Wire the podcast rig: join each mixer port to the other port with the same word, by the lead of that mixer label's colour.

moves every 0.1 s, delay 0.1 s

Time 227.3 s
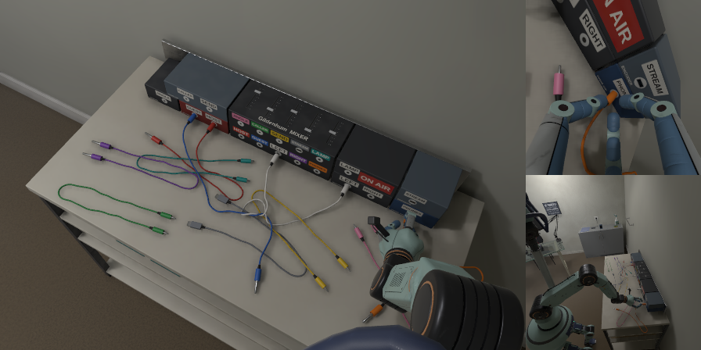C559 R587749368533552579590457491019t500482646i515509646m485509646e560638285

R486499488498482500500
R485499487498481501500
R485499487499481501500
R486499488499482501500
R486499488498482500500
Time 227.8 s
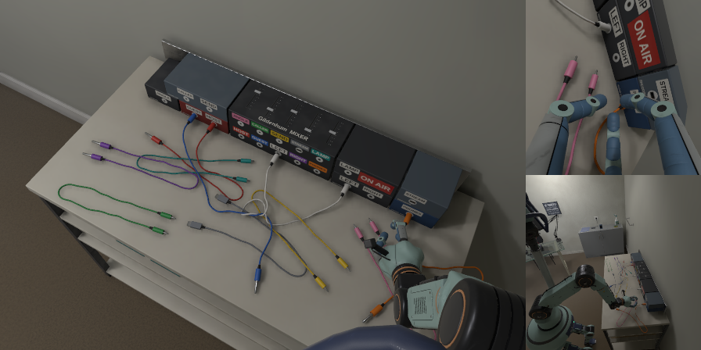C559 R578748361505554584588458522021t500481646i516510646m483510647e566634281

R486499488498481500500
R486499489499481500500
R486500491499482500500
R487503496499486500500
R488506501499490500500
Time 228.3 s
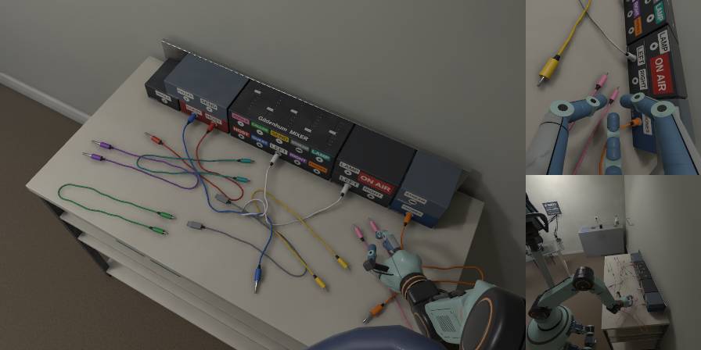C559 R570748355478556580575458551021t500481646i516510646m483510647e571632278

R491507505499494501500
R495506507
R498503505500499500500
hold
hold
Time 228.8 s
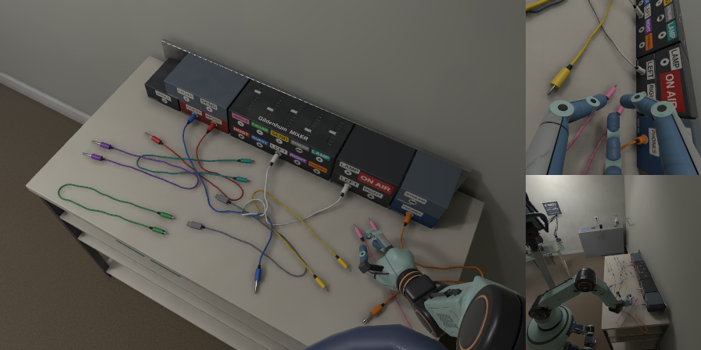C559 R566751357470557576570459559021t500481646i516510646m483510647e572635279

R499503505
R498506512
R496510519
R495512522
R496514517
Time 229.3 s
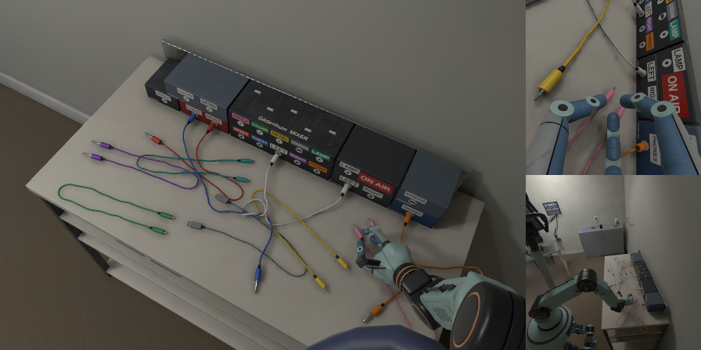C559 R565753361469557576570459559021t500481646i516510646m483510647e571639282

R498514510
R499510505
R499507501t500505500i496497500m505497499
R500505500
R500505500m504497500
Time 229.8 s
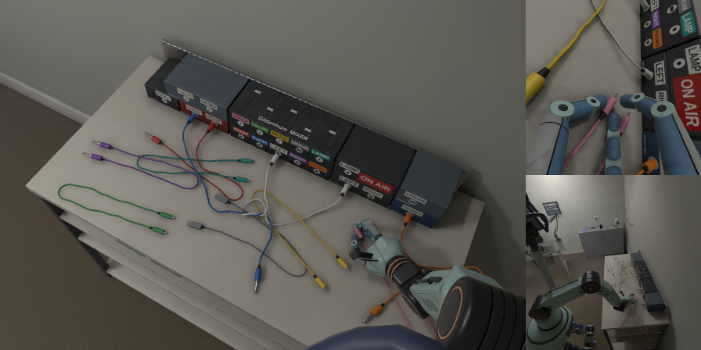C559 R563759367469557576570459559019t500483646i515509646m485509647e570645285

Rt500499501i496498500m499499500
Rt500500499i498499499m502497499
Rt500503498i494497496m506495496
Rt500506498i492495495m509493495
R500501498t500505498i494496496m508493495
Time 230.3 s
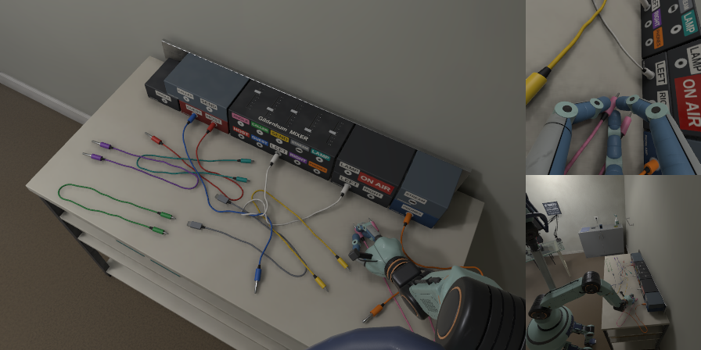C559 R563760367469557576570459559009t500487645i510506645m489508646e570646286

R500499495499498500500i497498498
R500498488500493500500m506492496
R500498481500488500500t500502499i502501501m502494498
R500499477500486500500t500501500i505503503m499495500
R500500475500485500500t500502499i503502502m500495499
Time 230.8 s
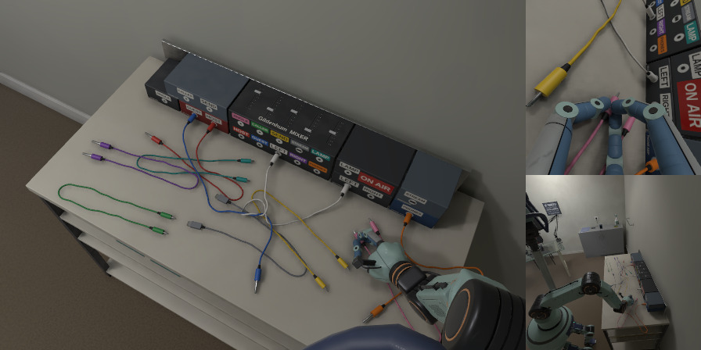C559 R563759362462557573564459565004t500487645i505502642m491508645e573645284

R499500474500484500500t500504498i501501501m501495498
R500500474500484500500t500505498i498499499m504495497
R500500474500484500500t500506498i497498499m505495497
R499500476500485501500t500506497i497498498m506494496
R499500480499488501500t500506497i497498498m506493496
